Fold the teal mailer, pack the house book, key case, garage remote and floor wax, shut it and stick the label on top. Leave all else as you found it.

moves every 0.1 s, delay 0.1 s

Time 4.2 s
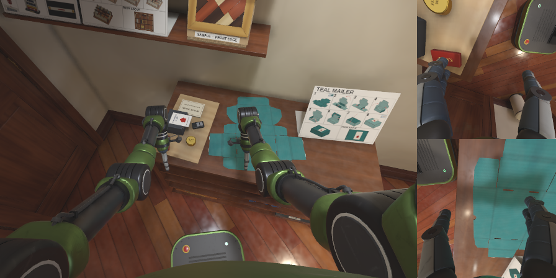C560 R541731360500600500491500600126t500425646i512574647m488574647e546643297 L448725359500600500509500400126t500575645i512426647m488426647e442638296

R500499499 L500499499
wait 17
R499499499501499500500t500501500i500499500m500499500 L500499498502501500500t500499500i500501500m500501500
R497497499505492499500t500509500i500491500m500491500 L499499496509508502500t500491500i500509500m500509500
R495495499510484499500t500512500i500488500m500488500 L498498492518515503500t500488500i500512500m500512500
R493494499511476499500t500511499i500489499m500489499 L497496489520522504500t500489500i500511500m500511500
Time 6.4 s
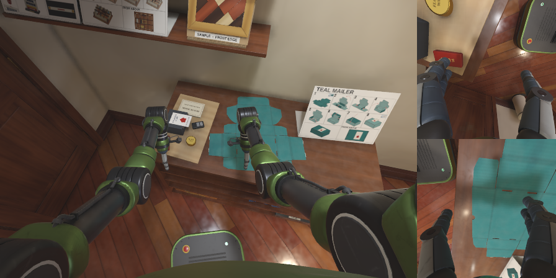C560 R541731360500600502487498599120t500431646i512568647m488568647e545644296 L448725358499600505505505400121t500570646i512432647m488432647e442639293

R492492500510472498500t500510499i500490499m500490499 L497494488516526505500t500489500i500511500m500511500
R491492501508470498500t500511500i500489500m500489500 L496494490509528506500t500489500i500511500m500511500
R490493503506470498500t500512500i500488500m500488500 L496496492504528506500t500489500i500511500m500511500
R491494503507470500500t500512500i500488499m500488499 L496497493502528505500t500489500i500511500m500511500
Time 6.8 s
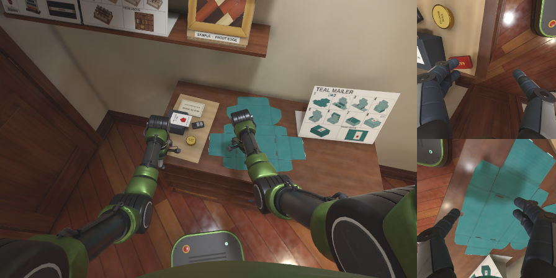C560 R538729362499599513457488589092t500445645i512554647m488554647e544648288 L447724357499597522475521405092t500555646i512446647m488446647e443649278

R491493503508470501500t500512495i500488494m500488494 L496497492503529504500t500489497i500511496m500511496
R492492501509469502500t500512490i500487489m500487489 L496496491505529502500t500489492i500511491m500511491
R491491501510469503500t500513485i500488486m500488486 L496495488507529500500t500488486i500513485m500513485
R492491501509469504500t500508498i500495499m500495499 L495495489509529499500t500492495i500503500m500503500
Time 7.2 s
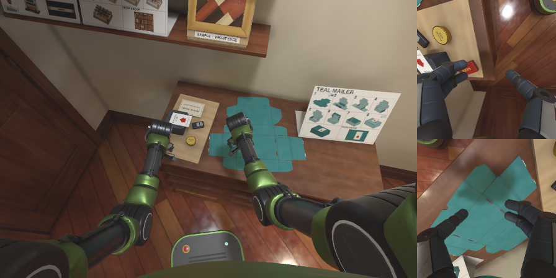C560 R535727362492598520429480568059t500461639i512536638m488536638e543651280 L445723354503597526445523420063t500541641i512461641m488461641e443651269

R492492502509469505500t500502496i500499496m500499496 L495496490510529498500t500487497i500508499m500508499
R492493503508470506500t500503499i500498499m500498499 L495496491510529496500t500497495i500502496m500502496
R492493504508470507500t500512493i500491495m500491495 L494496491510528495500t500493496i500508495m500508495
R492493503507470507500t500501500i500500499m500500499 L494496491510528494500t500487494i500511495m500511495
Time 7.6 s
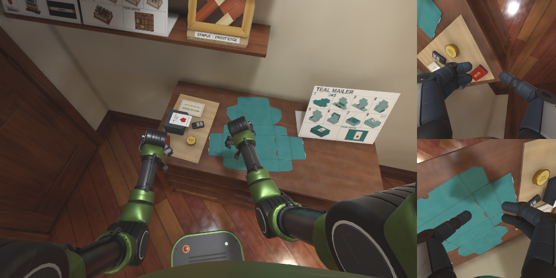C560 R532724364478594525412470537047t500468633i512532634m488532634e545653274 L444721352517593532423533445044t500530633i512469635m488469635e441654259

R492492503507470508500t500506497i500495498m500495498 L494496491510528494500t500502500i500498500m500498500
R492492503506470508500t500497498i500501498m500501498 L494496491509529493500t500507498i500496497m500496497
R492492503505470509500t500496497i500502498m500502498 L494496491508529492500
R492492504504469509500t500494499i500504499m500504499 L495497493506523493500
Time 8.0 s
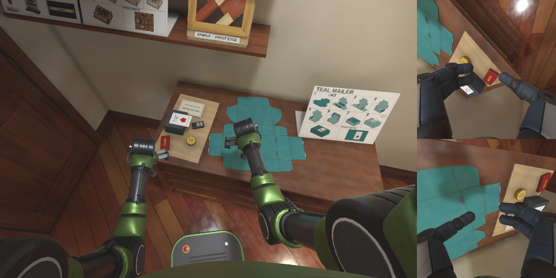C560 R529722365462590521408461502039t500472630i512528631m488528631e546654269 L443720349535588533413544476043t500530631i512470632m488470632e439655249

R492493504503469510500 L497498495504514496500
R494494504502476508500
R497496502501485505500
hold
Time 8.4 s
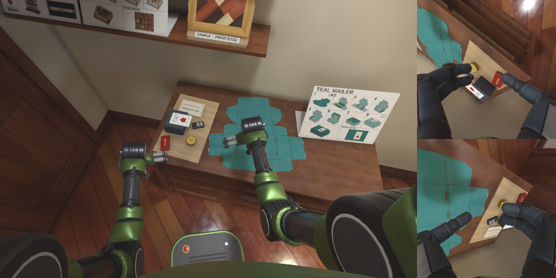C560 R526720367448585509417452473047t500467629i512532631m488532631e548654271 L442720347544584530413549492047t500533630i512469631m488469631e439656246

hold
L500499499
hold
hold
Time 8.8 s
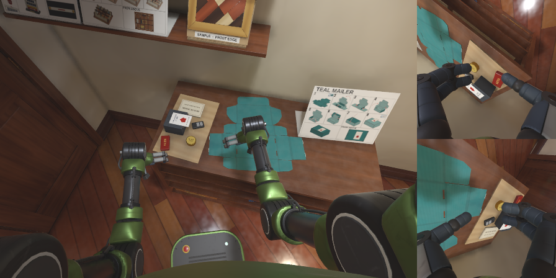C560 R526719367447584508418451470047t500467629i512532631m488532631e548653271 L442719347544584530413549492047t500533630i512469631m488469631e439656246

hold
R500499498
hold
hold
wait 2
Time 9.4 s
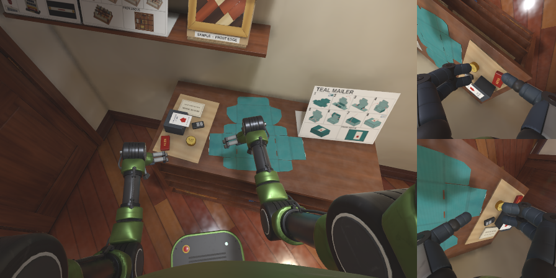C560 R526719366447584508418451470047t500467629i512532631m488532631e548654271 L442719347544584530413549492047t500533630i512469631m488469631e439656246

B502497496
B508488487
B516475475
B523463464
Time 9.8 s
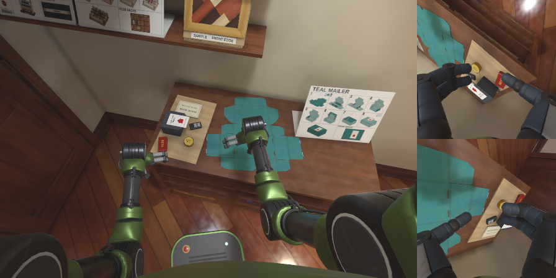C560 R527719367448585508418452470047t500467629i512532631m488532631e549654272 L443719348545584531413549492047t500533630i512469631m488469631e440656246

B528454455
B531448449
B532446446
B530448448
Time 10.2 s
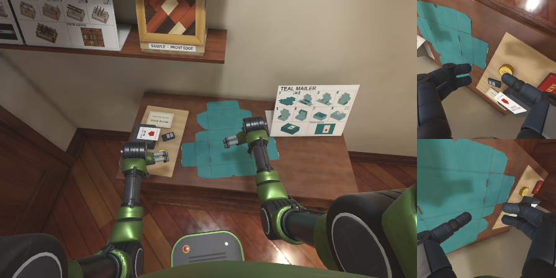C560 R526720366447584508418451470047t500467629i512532631m488532631e547653270 L442720347544585530413548492047t500533630i512469631m488469631e439656245

B527453453
B522462462
R497498497 B516473472
B509486485
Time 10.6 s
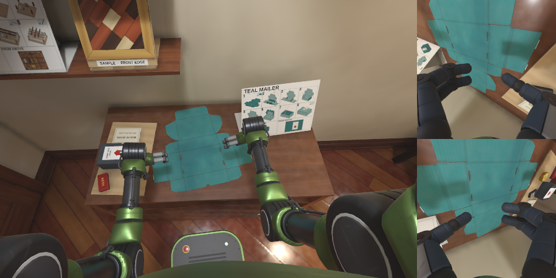C560 R525719365447584508418451470047t500467629i512532631m488532631e544654269 L441719346544585530413548492047t500533630i512469631m488469631e436656243

hold
hold
hold
hold
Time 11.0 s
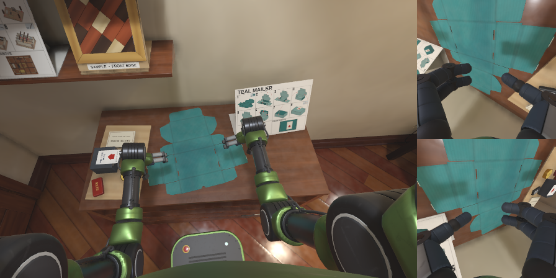C560 R526719366447585508418452470047t500467629i512532631m488532631e548654271 L441719347544584530413549492047t500533630i512469631m488469631e439656246

hold
hold
hold
hold
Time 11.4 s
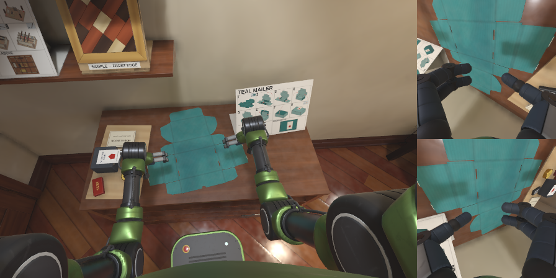C560 R526720367447584508418451470047t500467629i512532631m488532631e547653271 L442719347544584530413549492047t500533630i512469631m488469631e439656246

hold
hold
hold
hold
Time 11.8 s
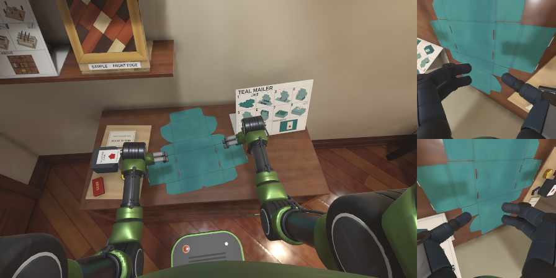C560 R526719367447585508418451470047t500467629i512532631m488532631e548654271 L442719348544584530413549492047t500533630i512469631m488469631e439656246

hold
R500502499 L500502499
R500508499e500509501 L500508499e500509501
R500517498e500518501 L500517499e500518501
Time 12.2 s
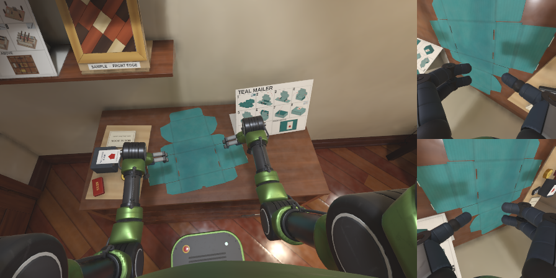C560 R526720366447584508418451470047t500467629i512532631m488532631e548654271 L442720347544584530413549492047t500533630i512469631m488469631e439656246

R500526499e500525501 L500527499e500526501
R500531499e500527502 L500531499e500528501
R500531500e500527502 L500531499e500527501
R500529499e500527501 L500529499e500527501
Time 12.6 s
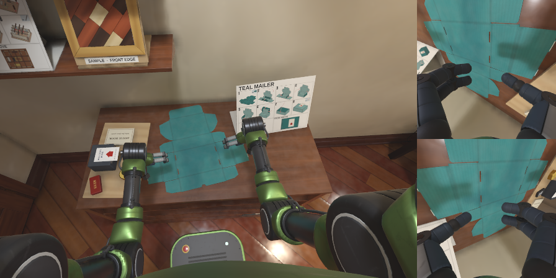C560 R526721367447584508418451470047t500467629i512532631m488532631e548652271 L442721347544584530413549492047t500533630i512469631m488469631e439654246

R500528499e500527501 L500528499e500527501
R500526498e500527501 L500526499e500527501
R500522499e500527500 L500522499e500527501
R500514499e500521500 L500513499e500521500
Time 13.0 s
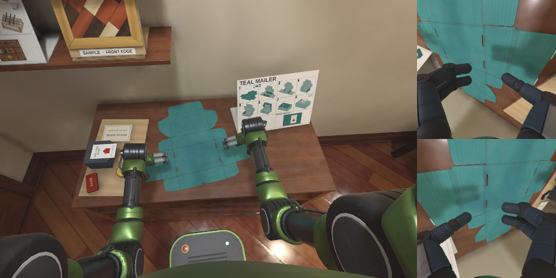C560 R526721366447584508418451470047t500467629i512532631m488532631e548652271 L442721347544584530413549492047t500533630i512469631m488469631e439654246

hold
hold
hold
hold
R495504517504501499500 L497505519499500500500
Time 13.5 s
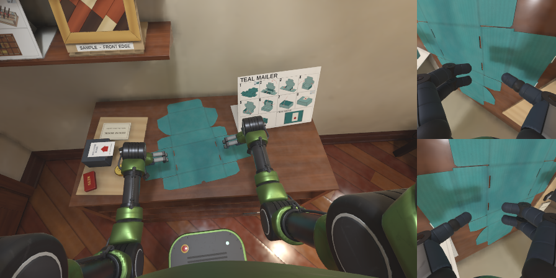C560 R526720366447584508418451470047t500467629i512532631m488532631e548654271 L442719347544584530413549492047t500533630i512469631m488469631e439656246

R490509536508502498500 L493509540498500499500
R486514551510502497500 L489513557497500499500
R485516556511502496500 L488515561497500499500
R486517552512502497500 L489517557497500500500
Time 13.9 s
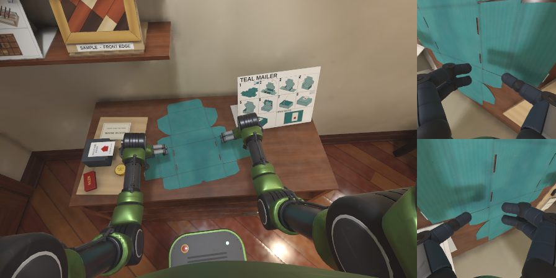C560 R523723378449585515416456468047t500467629i512532631m488532631e546652278 L440723360545585528413549491047t500533630i512469631m488469631e438654258

R487519546512502498500 L491518550498500500500
R491521535510501500500 L494521538
R494523526508500502500 L497523527499500500500
R497524515505498505500 L500524515
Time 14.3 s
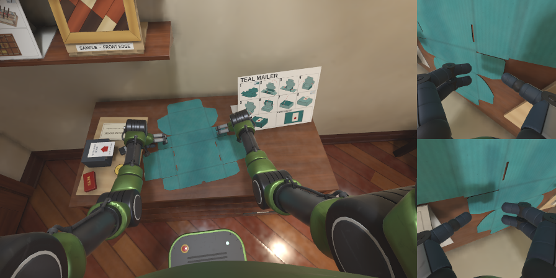C560 R520730393451583526415461464048t500467629i512532631m488532631e544647290 L437730376546585526414550490047t500533630i512469631m488469631e436647279

R498523507503498506500 L503522507
R497515501501498506500 L506515502
R495507498 L508506501
R494501497500498503500t500500501 L509502500
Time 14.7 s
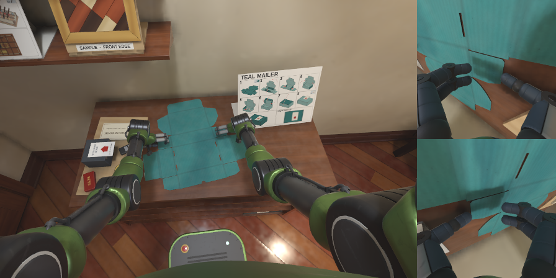C560 R518736397446579527418458461047t500468629i512532631m488532631e543642299 L438736379546585525414549490045t500531628i512469631m488469631e435642289

R493501496499498503500 L508502500
R494501497 L506502500
R495502497t500500501 L505502500t500501502
R497501495498500501500 L505501498t500501502
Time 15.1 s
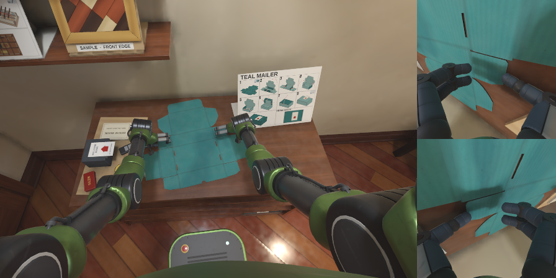C560 R517736397444578527420456460048t500467629i512532631m488532631e543642300 L440736380545586525413549489047t500533628i512469631m488469631e436642290

R498500491497501500500 L506501497500501499500
R501500485495502500500t500502501 L507501493500503499500t500500502
R504501479493503499500 L509501490500504499500t500499502
R507501474490504499500t500503501 L511502485500505498500
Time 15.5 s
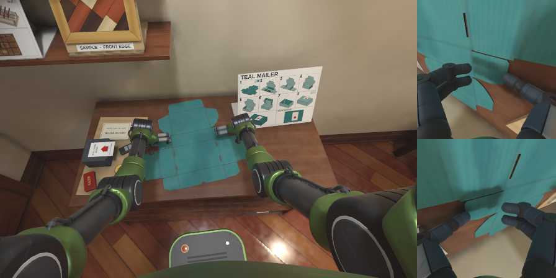C560 R518735394445579525419456462050t500465630i512532631m488532631e544643297 L440735379545586525413548491049t500535629i512469631m488469631e436643289

R509501471489505499500t500504500 L512502483500505498500
R509501469488506499500t500504500 L513503482500506498500t500497501
R509502468487506499500t500505500 L513503483500506499500t500497501
R508502470488505499500t500505500 L512503484500506499500
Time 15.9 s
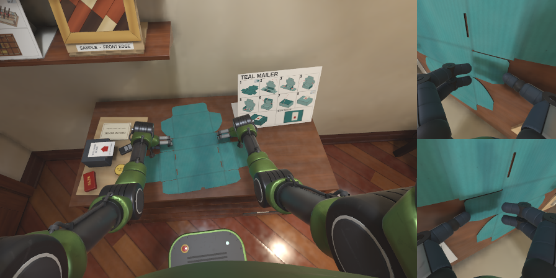C560 R521735386448583519416453472049t500465630i512532631m488532631e544646292 L443735375546586522412548496049t500535630i512469631m488469631e437645284

R506502473489505500500 L512503485500505498500t500496500
R504502478491504500500t500505499 L510503487
R502501483493503501500t500505499 L509502490499503497500t500495500
R500498489495501504500 L507499493500502496500
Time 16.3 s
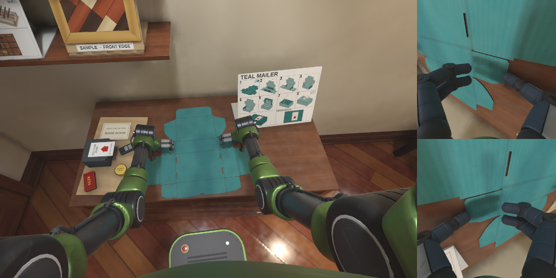C560 R524735378450585513414452482048t500466630i512532631m488532631e545648288 L445735371547586520412548501049t500535630i512469631m488469631e438648279

R499493494497499507500t500505499 L506494495500502493500
R497485496498498511500t500506499 L505487496501502489500t500494499
R495478497498497513500t500507499 L506479498501502486500
R489472496t500508498 L511473499501502489500t500491498
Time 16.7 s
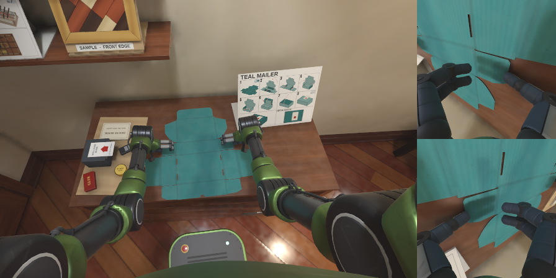C560 R524731376442581510419444483051t500464630i512532631m488532631e547649285 L446732369555581519417555503051t500537631i512469631m488469631e436649276

R483470496t500509498 L517470500t500490498
R474471495t500510498 L526471501t500488497
R466475494 L535474502t500488497
R459483493500500500500t500507500 L542482502500500500500t500490498
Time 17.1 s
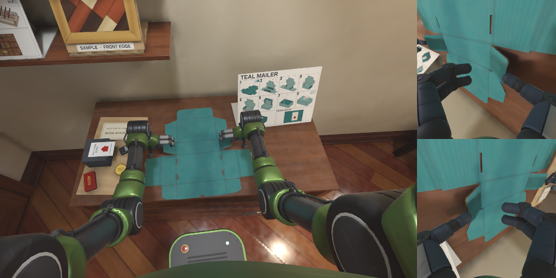C560 R520722377440579509421442482044t500470628i512532631m488532631e547650284 L450722371558579519419558504046t500531628i512469631m488469631e437649275

R456490492500501498500t500502501 L546490502499499502500
R455498492499501499500t500498503 L546498502500500501500t500502503
R457505492499500502500t500494503 L544504502500500497500t500505504
R460513492499499507500t500492503 L540513501501501493500t500508504
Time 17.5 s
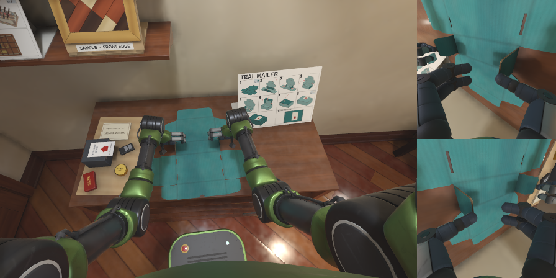C560 R506719375441580510420443483038t500477627i512532631m488532631e543650283 L464719371556580519418557503037t500522626i512469631m488469631e441649275

R464520492498498511500t500491503 L536520501501502489500t500509504
R472527493498498513500t500491503 L529526500501502487500t500511504
R479527496499498512500t500494502 L522527501501502487500t500507502
R487526497499498509500t500496501 L513525500501501491500t500505501
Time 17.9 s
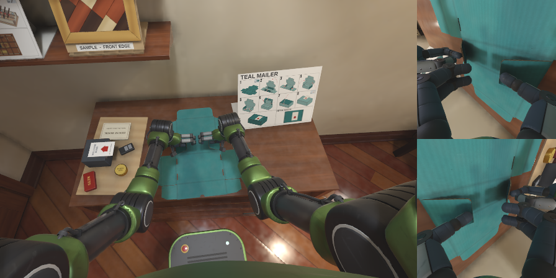C560 R494725373432573507427434482047t500468630i512532631m488532631e540649285 L476725372566573518425566505046t500532631i512469631m488469631e443648278

R493520498500499506500 L507520499501501494500t500503500
R495512498t500498500 L505512499t500502499
R497503498t500499499 L503503498500500500500i500497500m500497500
R504487497500500498500i500503501m500503501 L495487497500500502500m500497501
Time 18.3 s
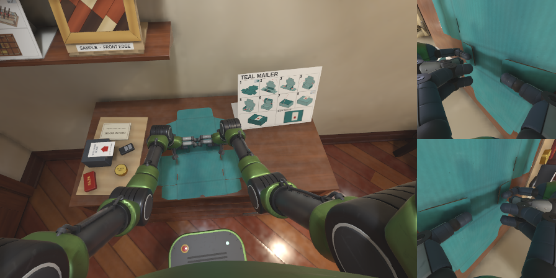C560 R493731374427568507432429481045t500468629i512530630m488530630e540647289 L478731372571568518430571507044t500532629i512471630m488471630e443647282

R512470497500500496500 L485470496499499504500i500496501m500496501
R521456495501501493500t500499501i500503501m500503501 L472456496499499506500i500496501
R524453489501501492500i500501500m500501500 L462453492499499508500i500499500m500499500
R517461479501502492500t500501500i500499500m500499500 L456462485499499508500t500498500i500501500m500501500
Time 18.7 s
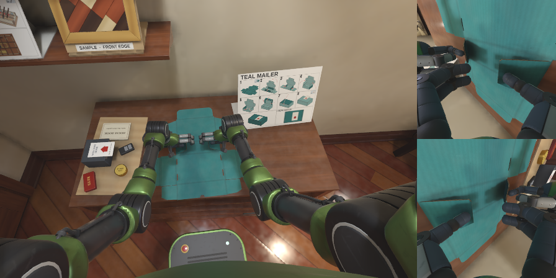C560 R497722372430571507429432482050t500465630i512532631m488532631e542649284 L472722371568571518427568506051t500535630i512467631m488467631e442648276

R506473471500502492500t500502500i500499500 L454475477499499509500
R489490464500501493500 L454490467499498509500
R476504460500501493500 L458501457499498509500
R469516462500500495500 L466509448500498508500t500499500
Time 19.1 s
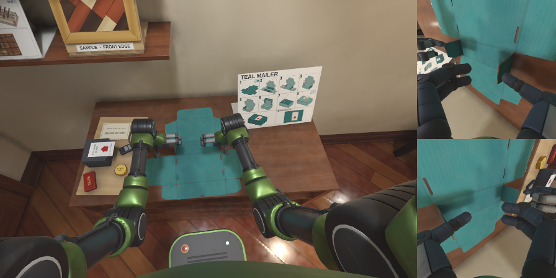C560 R498714364437577509423439483048t500467630i512532631m488532631e543653274 L457715364560578519420560504048t500534630i512468631m488468631e439652269

R467524466501500496500 L475512443501499507500
R468531473501500497500 L486515438503499506500
R472535479 L494516436504499505500
R481527486 L499517434504499505500
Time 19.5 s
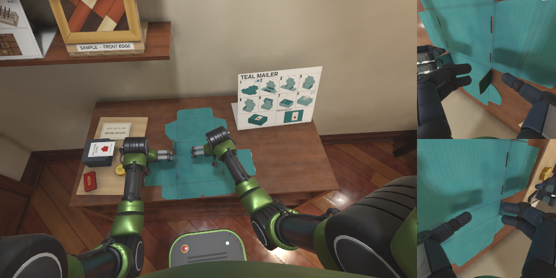C560 R487723353441580509420443483047t500467630i512532631m488531631e542654268 L448719346553582521416554504047t500533630i512468631m488468631e439655251

L500517434504499504500
R497504497 L500517433505500504500
L501516436505500503500
L501511454
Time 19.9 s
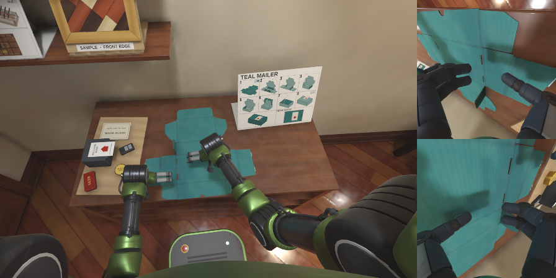C560 R483728351441580509419443483047t500467630i512532631m488531631e541654268 L447725325549583526413550506047t500533630i512468631m488468631e440655227

L501506475
hold
hold
hold
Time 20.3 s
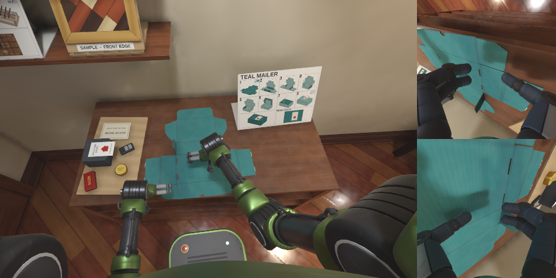C560 R483728352441580510419443483047t500467630i512532631m488531631e540654269 L447727316548583528413548507047t500533630i512468631m488468631e441652216

hold
hold
hold
L501499498
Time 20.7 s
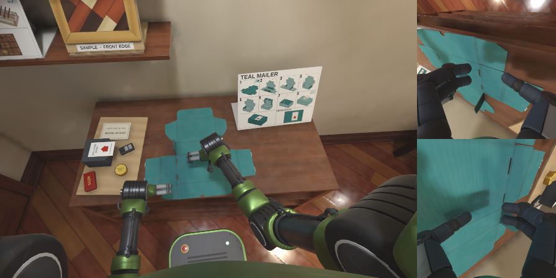C560 R483728351441580510419443483047t500467630i512532631m488531631e541654268 L447727316548583528413548507047t500533630i512468631m488468631e441652216

hold
hold
L500499499
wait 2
R501508500 L502511500
R501516500 L504522501
R501521500 L505528501
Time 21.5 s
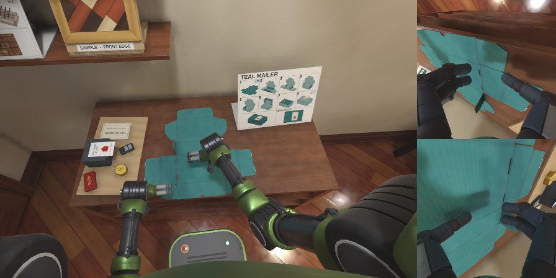C560 R483728351441580510420443483047t500467630i512532631m488531631e540654269 L447727316548583528413549507047t500533630i512468631m488468631e441652215

R501521500 L504525501
R501518500500501499500 L505516501
R501515500 L507507501
Rt500497501 L509502500t500501500
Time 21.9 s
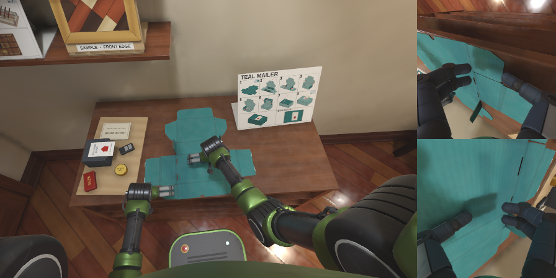C560 R483735352441580510419443483045t500470629i512532631m488531631e540653270 L449736317548583528413549507046t500532629i512468631m488468631e440653218

R499509498 L509502500
Rt500492504 L507502500
Rt500490505
Rt500489506 L505498499500501497500
